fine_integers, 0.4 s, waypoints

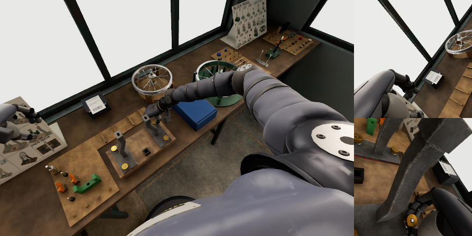R 552 -117 63, -1 0 -100, 48 88 0, 16, tips 9 30 123, 25 60 124, 5 63 125, -9 41 57, -21 40 52. L 501 238 380, 20 -6 -98, -94 25 -21, 33, tips 15 -23 124, 24 -71 126, 6 -71 126, -10 -40 66, -21 -39 60. Base. Head -27 57. Camera 113 -32 772, 49 -25 -84, -45 -89 0
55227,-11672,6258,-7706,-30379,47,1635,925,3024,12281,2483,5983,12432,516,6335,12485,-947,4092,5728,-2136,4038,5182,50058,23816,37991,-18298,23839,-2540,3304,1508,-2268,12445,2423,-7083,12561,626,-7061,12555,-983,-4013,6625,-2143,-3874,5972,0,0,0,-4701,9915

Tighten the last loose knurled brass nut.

55385,-11711,6341,-10548,-29571,45,135,2297,5824,11180,2084,4668,11929,509,4664,11705,-999,4141,5689,-2134,4136,5102,50078,23816,37975,-18300,23838,-2538,3302,1513,-2240,12446,2473,-7131,12558,651,-7064,12582,-987,-4018,6625,-2121,-3869,5979,4,0,1,-4679,9910
